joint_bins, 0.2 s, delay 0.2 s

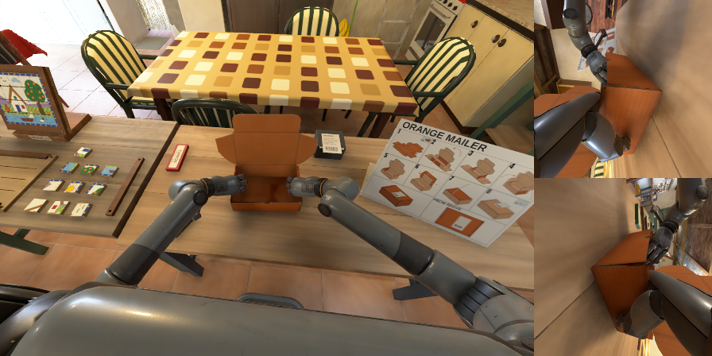R joints 17 41 -49 104 46 -29 -64, 552 -64 26, 67 8 -74, -11 99 2, 5, tips 14 35 122, 24 56 122, 6 56 124, -13 57 121. L joints -8 31 -19 112 56 -38 -86, 528 172 36, 69 -3 -72, -11 98 -14, 13, tips 15 -35 121, 25 -65 125, 6 -64 124, -14 -63 121. Torso joints 723. Base. Head 6 54. Camera 119 7 668, 58 6 -81, 11 -99 0

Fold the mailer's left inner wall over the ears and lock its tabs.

128 128 128 128 128 128 128 0 128 128 128 128 128 128 128 128 128 128 128 128 128 128 128 128 128 128 128 0 129 127 127 128 128 128 128 128 128 128 129 127 128 128 128 128 128 128
